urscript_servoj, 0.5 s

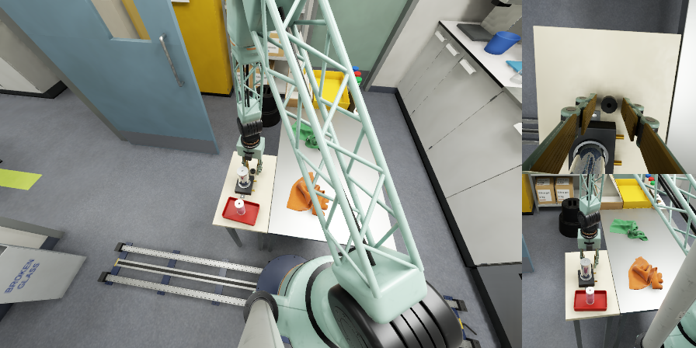R joints -33 54 119 1 7 -144, 578 351 28, 0 0 -100, -8 -100 0, 52. Torso joints 256. Camera 47 220 870, 52 8 -85, 15 -99 0
servoj([-0.5683, 0.9447, 2.0816, 0.0179, 0.1170, -2.5136])
rq_move(179)
set_torso([0.256])

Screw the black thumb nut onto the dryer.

servoj([-0.5688, 0.9448, 2.0820, 0.0175, 0.1168, -2.5127])
rq_move(254)
